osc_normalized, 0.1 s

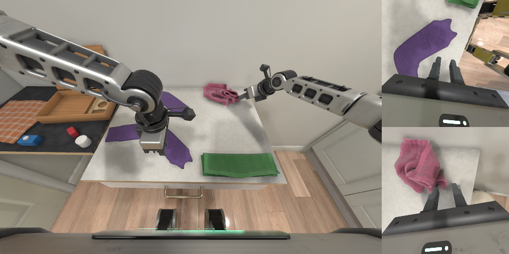R 639 -272 155, 55 27 -79, 37 -93 -5, 33. L 308 87 220, 0 0 -100, -100 1 0, 22. Base. Head 0 52. Camera 115 0 572, 62 0 -79, 0 -100 0

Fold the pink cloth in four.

[0.032, 0.016, -0.047, 0.000, 0.000, 0.000, 0.41, 0.000, 0.000, 0.000, 0.000, 0.000, 0.000, 0.60, 0.000, 0.000, 0.000, 0.000, 0.000]
